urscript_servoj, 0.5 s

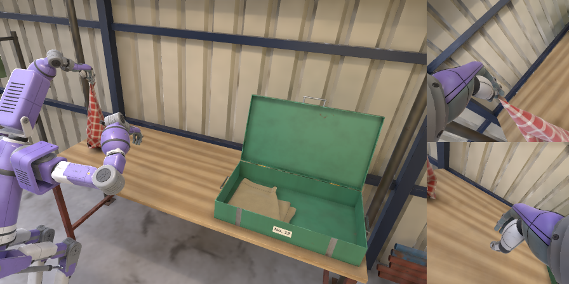R joints 126 89 -59 125 85 -78 40, 465 -328 251, 9 10 -99, 100 -2 9, 28, tips 15 25 124, 21 69 125, 4 69 125, -13 70 122. L joints 152 24 -64 75 71 -85 27, 631 64 471, 33 -3 -94, -88 35 -32, 0, tips 14 -57 119, 22 -47 124, 4 -49 125, -13 -47 122. Torso joints 265. Base. Camera -475 -1183 947, 81 34 -48, 41 -91 4
servoj([2.1917, 1.5479, -1.0379, 2.1734, 1.4879, -1.3647, 0.7014]) # right
rq_move(179) # right
set_thumb([0.015, 0.025, 0.124]) # right
set_index([0.021, 0.069, 0.125]) # right
set_middle([0.004, 0.069, 0.125]) # right
set_ring([-0.013, 0.070, 0.122]) # right
servoj([2.6482, 0.4262, -1.1127, 1.3035, 1.2351, -1.4899, 0.4790]) # left
rq_move(255) # left
set_thumb([0.014, -0.057, 0.119]) # left
set_index([0.022, -0.047, 0.124]) # left
set_middle([0.004, -0.049, 0.125]) # left
set_ring([-0.013, -0.047, 0.122]) # left
set_torso([0.265])
set_base([0.000, 0.000, 0.0000])

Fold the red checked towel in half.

set_index([0.021, 0.068, 0.125]) # right
servoj([2.6658, 0.4134, -1.1057, 1.2703, 1.2285, -1.4925, 0.4663]) # left
set_thumb([0.020, -0.083, 0.101]) # left
set_index([0.018, -0.026, 0.113]) # left
set_middle([0.005, -0.037, 0.118]) # left
